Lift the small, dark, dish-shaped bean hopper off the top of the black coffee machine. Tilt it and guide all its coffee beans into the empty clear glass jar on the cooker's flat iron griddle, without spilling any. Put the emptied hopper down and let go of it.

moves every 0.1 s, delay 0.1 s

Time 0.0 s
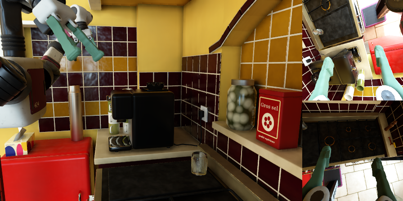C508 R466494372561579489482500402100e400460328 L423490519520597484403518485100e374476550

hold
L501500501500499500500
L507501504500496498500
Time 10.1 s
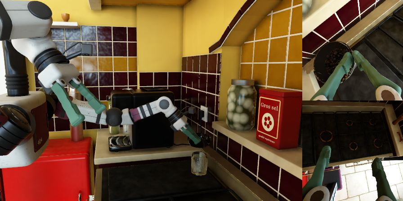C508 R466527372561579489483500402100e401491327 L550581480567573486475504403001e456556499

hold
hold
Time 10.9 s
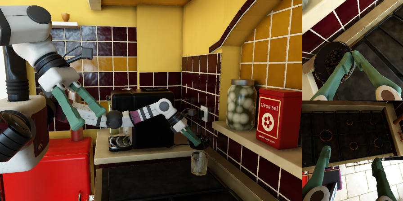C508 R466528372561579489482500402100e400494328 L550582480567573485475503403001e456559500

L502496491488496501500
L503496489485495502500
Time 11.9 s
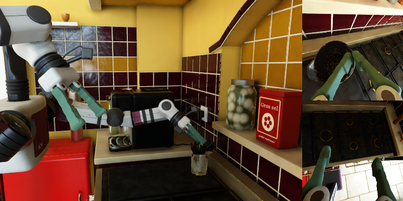C508 R466528372561579489482500402100e400494328 L554578471570558458495446416001e457557499

L503494500483494499500
L503493501483494498500
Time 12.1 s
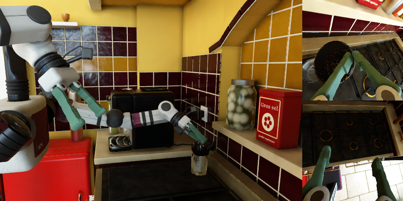C508 R466528372561579489482500402100e400494328 L555577471572552454498435424001e456558500

L502493503483494497500
L502494505483494498500
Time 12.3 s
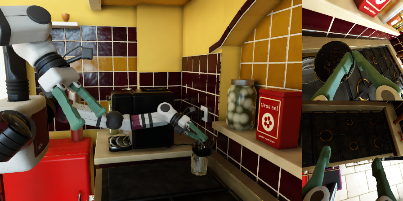C508 R466528372561579489482500402100e400494328 L555575471575545451501426433001e455560500

L501494508483495497500
L501495510483495497500
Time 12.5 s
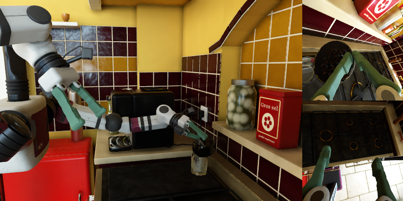C508 R466528372561579489482500402100e400494328 L556574473578537449502418443001e454563501

L500497511484496497500
L499497511486496497500
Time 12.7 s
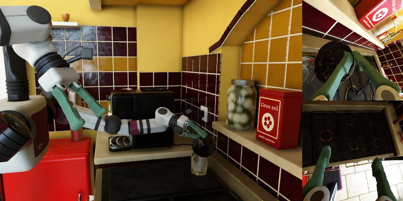C508 R466528372561579489482500402100e400494328 L556573475580529448502411454001e453566502

L499497511487496497500
L499498509488497497500
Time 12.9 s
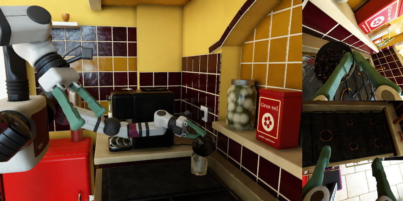C508 R466528372561579489482500402100e400494328 L556573478582522447501407464001e452569502

L499498508490497497500
L499499507491497497500
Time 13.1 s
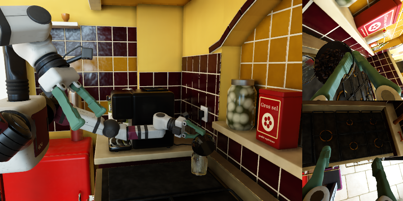C508 R466528372561579489482500402100e400494328 L555572480584515448500404472001e451571503

L499499506492497497500
L499500505494498498500
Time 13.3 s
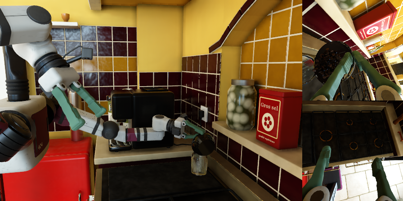C508 R466528372561579489482500402100e400494328 L555572481585510449499402479001e450573502

L499499503496499499500
L500499502498499500500
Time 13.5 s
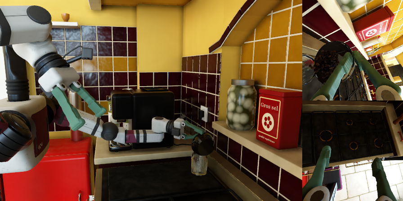C508 R466528372561579489482500402100e400494328 L555572482586507449498402483001e449574502

hold
hold
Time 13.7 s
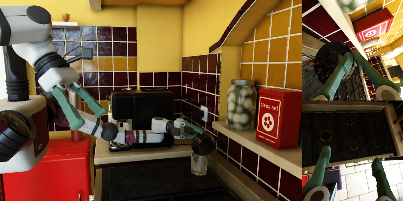C508 R466528372561579489482500402100e400494328 L555572483586506450498401484001e449574502

hold
hold
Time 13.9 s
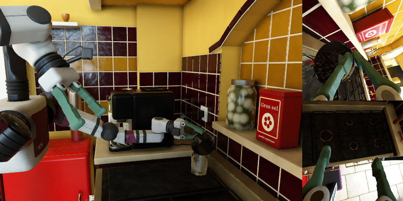C508 R466528372561579489482500402100e400494328 L555572483586506450498401484001e449574502

L499500500
hold
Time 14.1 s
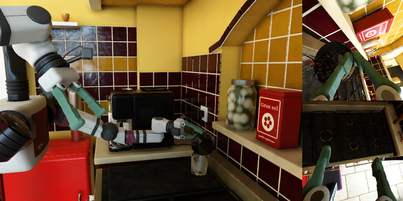C508 R466528372561579489482500402100e400494328 L555572483586506450498401484001e449574502

hold
hold
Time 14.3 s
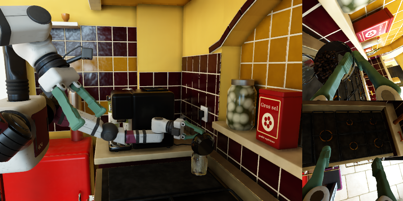C508 R466528372561579489482500402100e400494328 L555572483586506450498401484001e449575502

hold
hold
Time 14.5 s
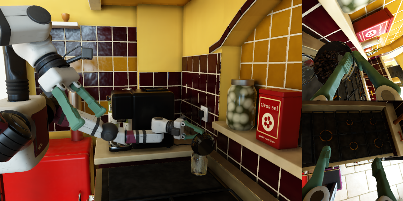C508 R466528372561579489482500402100e400494328 L555572483586506450498401484001e449575502

hold
L500499501498500499500
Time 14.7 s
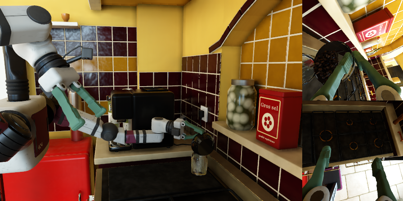C508 R466528372561579489482500402100e400494328 L555572483586506450498401484001e449575502

L500498503497499499500
L499498504496498499500
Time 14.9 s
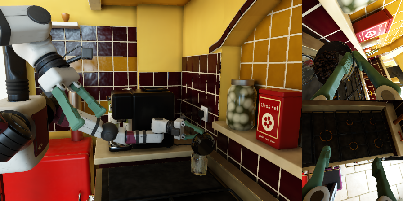C508 R466528372561579489482500402100e400494328 L555572483587505450497401486001e449575502

L499499505495498498500
L499500505494498498500
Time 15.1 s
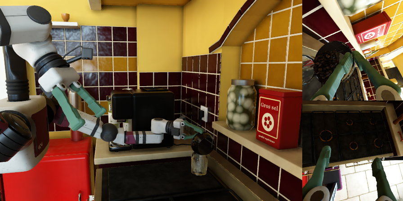C508 R466528372561579489482500402100e400494328 L555572484587504451497401488001e448575502

L499500504494498498500
L499500503495498498500
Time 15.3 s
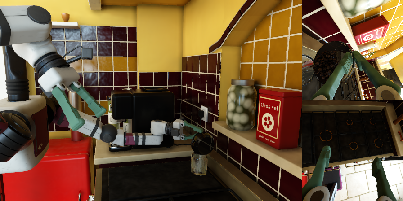C508 R466528372561579489482500402100e400494328 L555572485588499453495400493001e448576501

L499500503496498499500
L499500503497499499500
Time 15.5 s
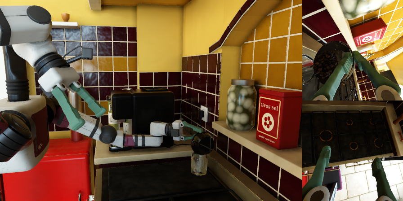C508 R466528372561579489482500402100e400494328 L555572486589496454494400497001e447577501

L499499502498499499500
L499499502498499499500
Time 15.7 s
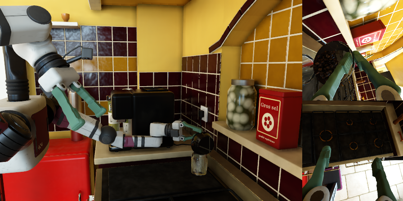C508 R466528372561579489482500402100e400494328 L555572487589495455494400498001e447578501

L499499502498500499500
L499500501498500499500
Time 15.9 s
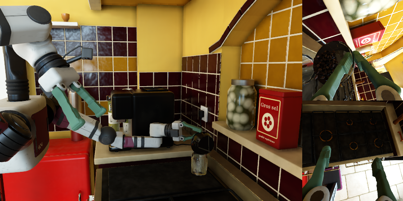C508 R466528372561579489482500402100e400494328 L554572487589494455493400500001e447579501

L499500501498499499500
L499500501
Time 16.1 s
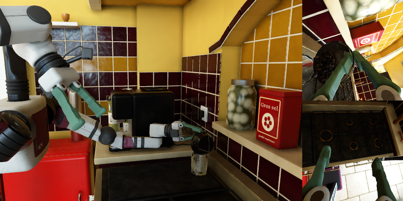C508 R466528372561579489482500402100e400494328 L554572487589492456492400501001e447579500

L499500502498499499500
hold
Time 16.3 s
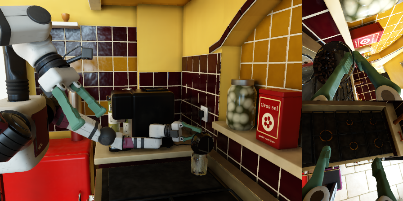C508 R466528372561579489482500402100e400494328 L554572487590492456492400502001e446579500

L500500502498499499500
hold
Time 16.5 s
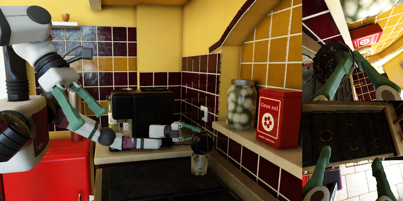C508 R466528372561579489482500402100e400494328 L554572488590491457491400503001e446580500

L499500501498499500500
L499500501
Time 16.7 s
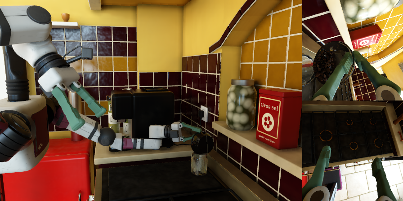C508 R466528372561579489482500402100e400494328 L554572488590489458491401505001e446580500

L499500501498499499500
L499499501
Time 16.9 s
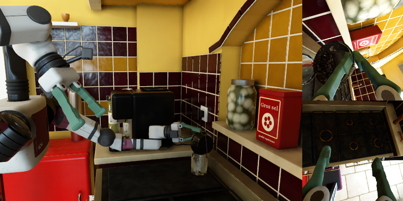C508 R466528372561579489482500402100e400494328 L554572489590489458491401506001e446580500

L499500502498499499500
L499500502
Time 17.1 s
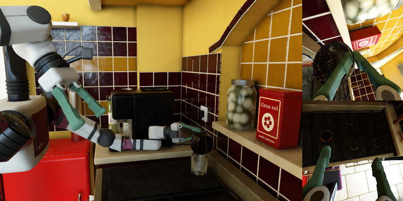C508 R466528372561579489482500402100e400494328 L554572489590488459490401507001e446581499

L499500501498500499500
L499500501498499499500
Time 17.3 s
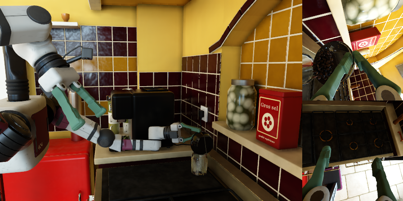C508 R466528372561579489482500402100e400494328 L554572489591487460489401508001e445581499

L499500502498499499500
L499500502498499499500
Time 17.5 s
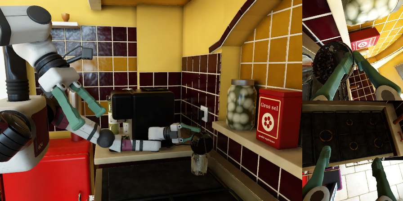C508 R466528372561579489482500402100e400494328 L554572489591486460489401510001e445582499

hold
L499500501499499499500
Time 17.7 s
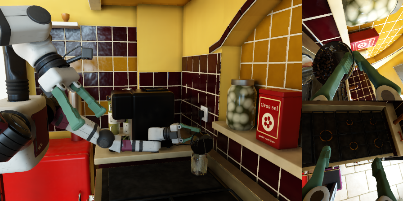C508 R466528372561579489482500402100e400494328 L553572490591484461488401512001e445582498

L499500502498499499500
L499500502498499499500
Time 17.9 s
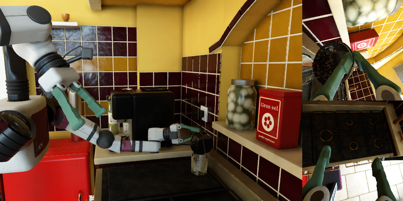C508 R466528372561579489482500402100e400494328 L553573490591483462487402512001e445582498

L499500501498499499500
L499499501
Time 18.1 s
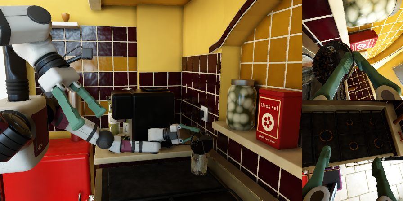C508 R466528372561579489482500402100e400494328 L553573491591482463486402514001e445583498

L499499501498499499500
L499500501
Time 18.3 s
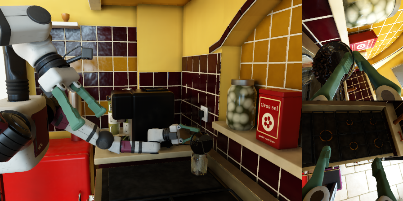C508 R466528372561579489482500402100e400494328 L553572491591481464486402515001e444583498

L499501501498499499500
L499500502
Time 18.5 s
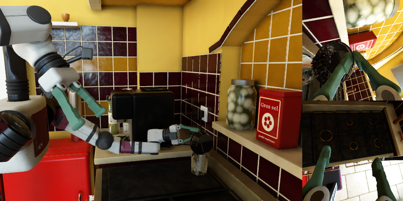C508 R466528372561579489482500402100e400494328 L553573491591480465485402516001e444583497

L499500502498499499500
L499500502498499499500
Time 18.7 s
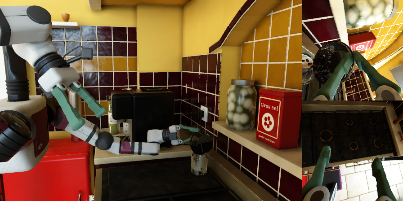C508 R466528372561579489482500402100e400494328 L553573491591480465485403517001e444584497

L499501501498499499500
L499500501498499499500
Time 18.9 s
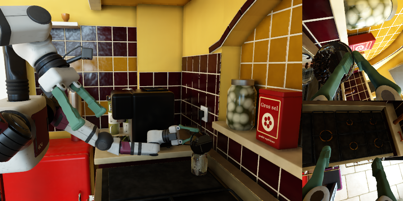C508 R466528372561579489482500402100e400494328 L552573492592478466484403519001e444584497

L499500502498499499500
L499500502497499499500
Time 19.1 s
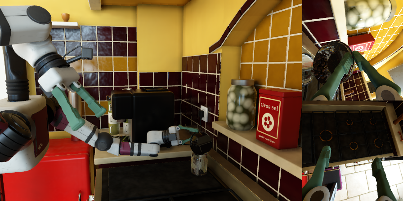C508 R466528372561579489482500402100e400494328 L552573492592477467483403520001e444584496

L498501503497498499500
L498501503496498498500
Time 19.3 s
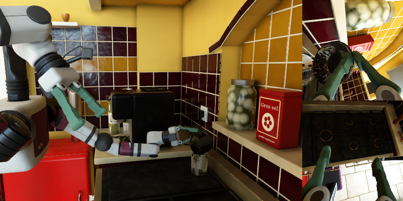C508 R466528372561579489482500402100e400494328 L552573493592476469482404522001e443585496

L498501503496498498500
L498501503496497498500
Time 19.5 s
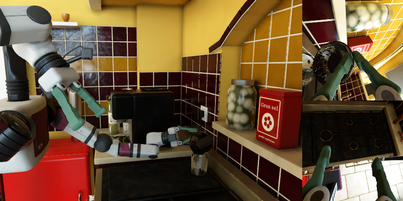C508 R466528372561579489482500402100e400494328 L552574493592473471480405525001e443586495

L497501503495497497500
L497501503495497497500
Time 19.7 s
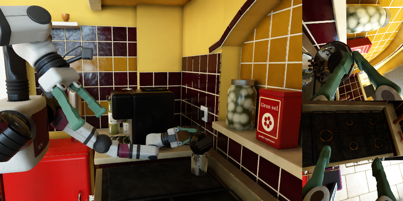C508 R466528372561579489482500402100e400494328 L551574494592471474478406527001e442586494

L497501504495497497500
L497501504495497497500
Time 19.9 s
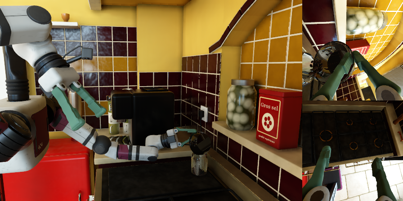C508 R466528372561579489482500402100e400494328 L551574495592469476476407529001e442587493

L497501503495497497500
L498502503496497498500
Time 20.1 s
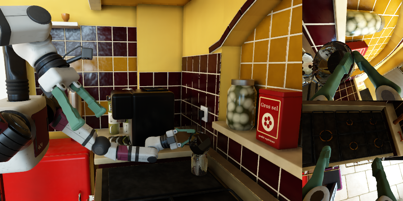C508 R466528372561579489482500402100e400494328 L550575496592466480473409532001e441588492

L497502503496497498500
L497502503495497497500
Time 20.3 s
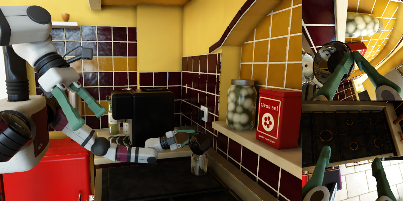C508 R466528372561579489482500402100e400494328 L550575497592463484471411535001e441589491

L497502503495497497500
L498501502496498498500
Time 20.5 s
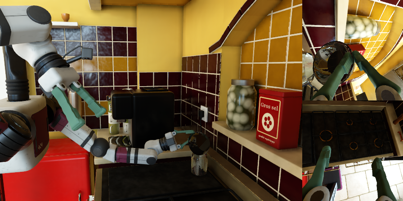C508 R466528372561579489482500402100e400494328 L549576497591460487468413538001e440589490

L498500501498499498500
L499499501
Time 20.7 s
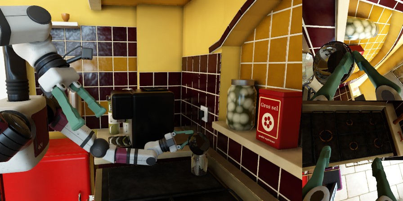C508 R466528372561579489482500402100e400494328 L548576498591459489466414539001e440590489

hold
hold
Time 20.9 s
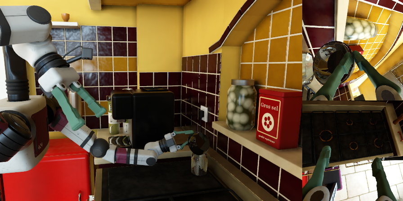C508 R466528372561579489482500402100e400494328 L548576498590458489465415539001e440589489

hold
L500497497502502501500
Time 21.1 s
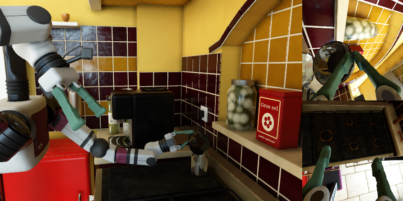C508 R466528372561579489482500402100e400494328 L548576498590458489465415539001e440589489

L499494494505506503500
L498490490510510505500
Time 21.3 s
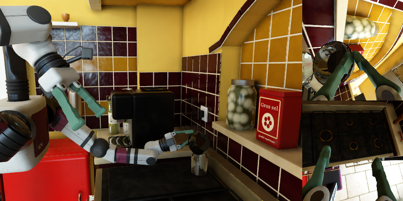C508 R466528372561579489482500402100e400494328 L548575497590460486467414538001e440589490

L498487487514514507500
L497488483516516507500
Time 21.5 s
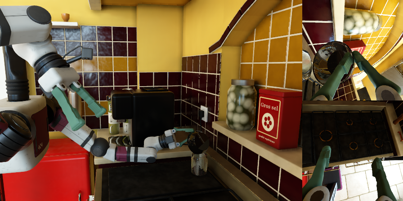C508 R466528371561579489482500402100e400494328 L548573494591465476474409533001e440590492

L496490481518517507500
L494491480520518506500
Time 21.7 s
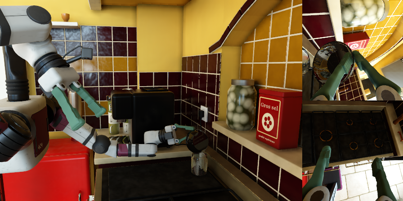C508 R466528372561579489482500402100e400494328 L548571492589472465481405526001e440588497

L493493480521517506500
L491495480521516504500
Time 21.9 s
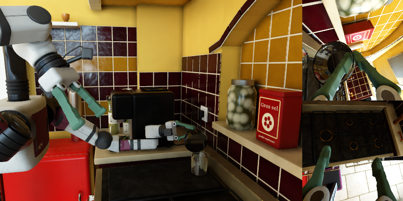C508 R466528372561579489482500402100e400494328 L546568486584485447489401511001e442585502

L490497481521516503500
L489500481522515502500
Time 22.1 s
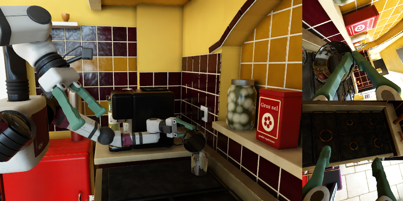C508 R466528372561579489482500402100e400494328 L545568483579494439492400500001e444581506

L488502482522515501500
L487505483522514500500
